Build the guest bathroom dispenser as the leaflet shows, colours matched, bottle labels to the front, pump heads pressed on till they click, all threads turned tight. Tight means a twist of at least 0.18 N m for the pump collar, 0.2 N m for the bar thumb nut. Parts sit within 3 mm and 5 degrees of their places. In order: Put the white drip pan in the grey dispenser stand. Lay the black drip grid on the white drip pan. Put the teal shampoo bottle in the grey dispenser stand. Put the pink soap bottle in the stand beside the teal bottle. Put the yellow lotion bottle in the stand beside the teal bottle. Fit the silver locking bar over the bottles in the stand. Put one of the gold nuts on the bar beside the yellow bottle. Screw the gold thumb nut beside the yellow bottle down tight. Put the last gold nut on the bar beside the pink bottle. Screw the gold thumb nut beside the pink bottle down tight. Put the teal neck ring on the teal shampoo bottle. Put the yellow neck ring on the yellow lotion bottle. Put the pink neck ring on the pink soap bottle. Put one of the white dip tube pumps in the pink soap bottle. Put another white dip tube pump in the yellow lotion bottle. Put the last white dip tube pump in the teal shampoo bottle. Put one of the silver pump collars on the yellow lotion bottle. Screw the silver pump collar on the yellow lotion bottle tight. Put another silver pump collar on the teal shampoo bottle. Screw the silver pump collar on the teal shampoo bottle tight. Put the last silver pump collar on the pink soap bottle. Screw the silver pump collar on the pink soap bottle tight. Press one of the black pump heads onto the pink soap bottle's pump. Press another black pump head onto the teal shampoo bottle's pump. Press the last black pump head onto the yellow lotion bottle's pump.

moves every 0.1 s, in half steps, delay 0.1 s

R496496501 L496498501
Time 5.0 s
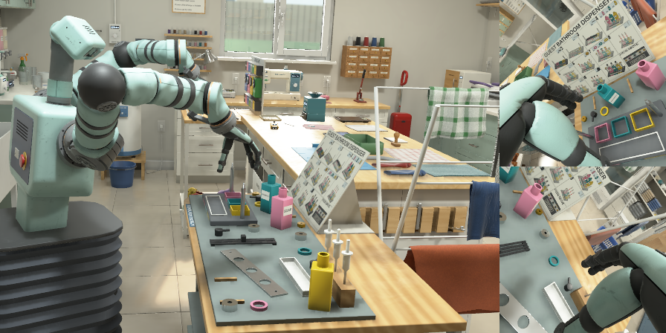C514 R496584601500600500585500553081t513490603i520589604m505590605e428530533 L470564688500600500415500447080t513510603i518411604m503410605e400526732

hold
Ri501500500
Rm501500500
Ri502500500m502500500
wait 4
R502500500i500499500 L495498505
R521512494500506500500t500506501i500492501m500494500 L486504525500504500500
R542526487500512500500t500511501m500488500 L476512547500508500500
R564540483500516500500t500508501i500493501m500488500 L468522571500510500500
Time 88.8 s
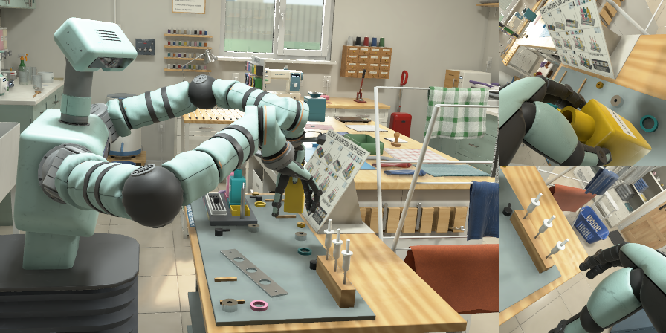C514 R525587534500600500588500548074t512496605i520583605m505582605e463561464 L534593623500600501480501402045t513490605i520432605m505432605e470543645

B500571500
B499570500
B499568500
B500567500
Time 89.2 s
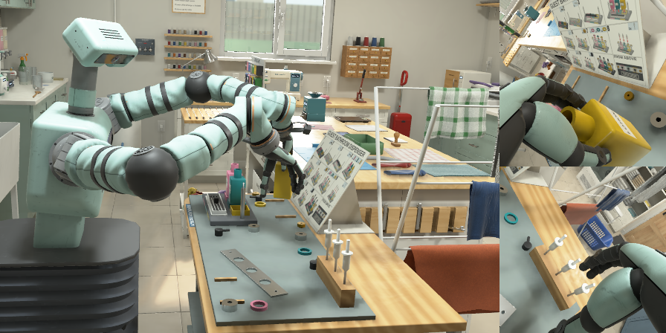C514 R520587566500600500588500548074t512496605i520583605m505582605e458561495 L529593654500600501480501402045t513490605i520432605m505432605e465543676

B500564500
B500560500
B500556500
B500552500
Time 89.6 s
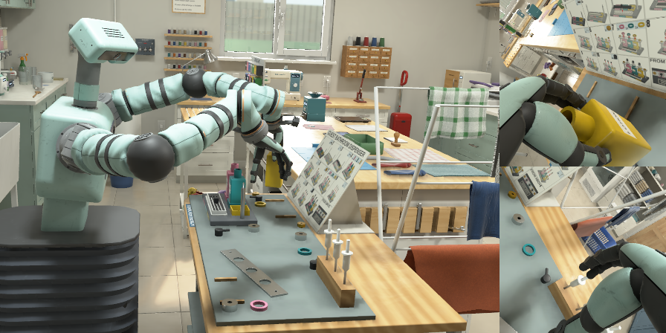C514 R515587594500600500588500548074t512496605i520583605m505582605e453561523 L524593683500600501480500402045t513490605i520432605m505432605e460543704

B500547500
B500541500
B500535500
B500529500
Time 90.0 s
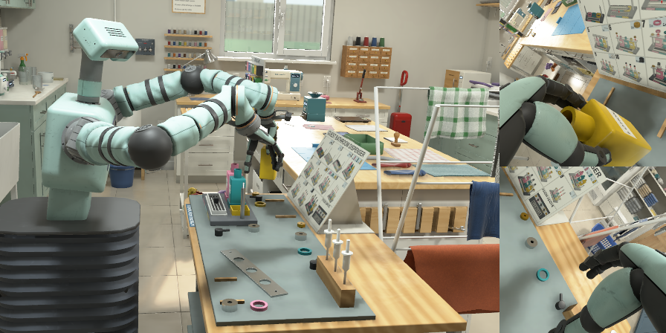C514 R511587615500600500588500548074t512496605i520583605m505582605e450561544 L521593704500600500480500402045t513490605i520432605m505432605e456543725

B500523500
B500517500
B500510500
hold
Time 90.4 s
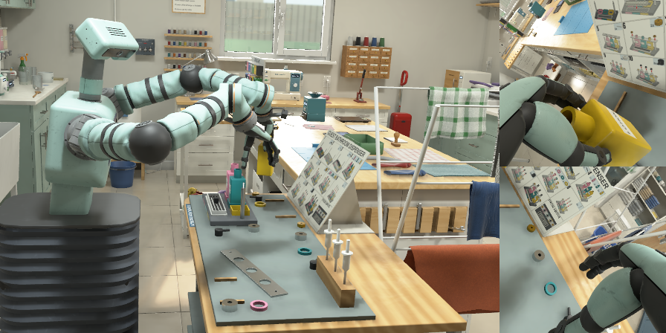C514 R510587626500600500588500548074t512496605i520583605m505582605e448561555 L519593714500600500480500402045t513490605i520432605m505432605e455543736

hold
L495496495500510500500
L491496497500520500500
L490498500500528500500
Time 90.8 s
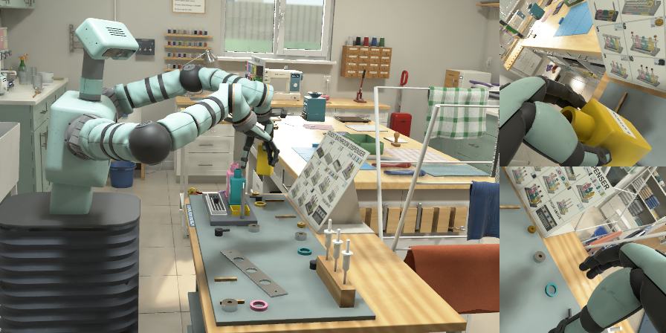C514 R510587626500600500588500548074t512496605i520583605m505582605e448561556 L519593714500600501477501403045t513490605i520432605m505432605e454543738

L488498500500534500500
L487498498498536500500
L487496496498538500500
L487498494500538500500
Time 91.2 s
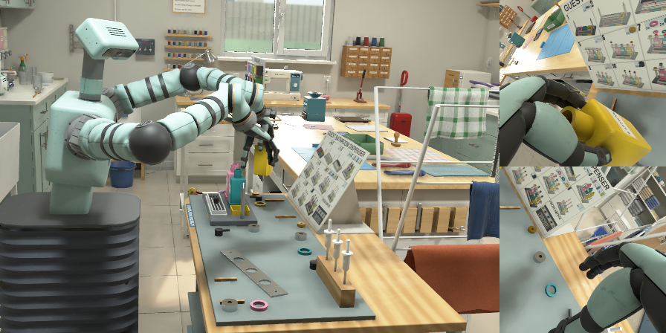C514 R510587626500600500587500548074t512496605i520583605m505582605e448561556 L517593713500600501454501411045t513490605i520432605m505432605e453543745

L489498494500536500500
L489498496500536500500
L487496496500536500500
L487498496498536500500
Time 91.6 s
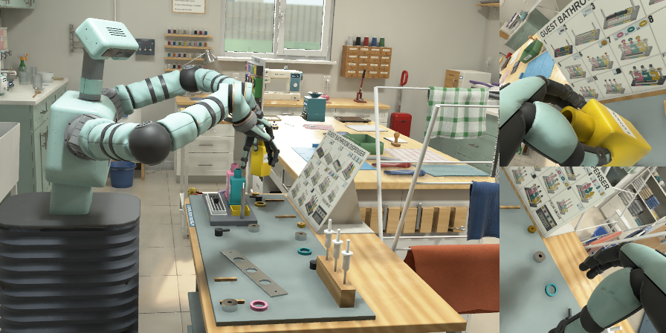C514 R510587626500600500588500548074t512496605i520583605m505582605e448561556 L515593711500600501431501428045t513490605i520432605m505432605e452545753

L489498496498538500500e498530533
L489498496500538502500
L487498496500536502500
L487498496498536500500
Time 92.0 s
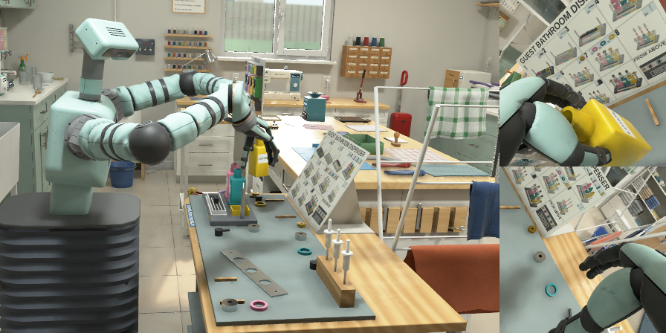C514 R510587626500600500587500548074t512496605i520583605m505582605e448561556 L513594710500600501413500451045t513490605i520432605m505432605e451550761

L487498496498538500500
L487498496500538500500
L489498496500536500500
L489498496500536500500
